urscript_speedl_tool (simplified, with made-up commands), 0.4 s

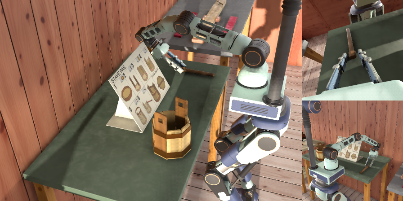R 138 1009 1784, 75 60 -28, -35 0 -94, 43. Base. Camera 1856, -2 57 82, 100 3 0

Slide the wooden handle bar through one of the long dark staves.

speedl(in_tool([0.000, 0.000, 0.000, 0.00, 0.00, 0.00]), a=5)
rq_move(255)
set_base([0.000, 0.000, 0.000])
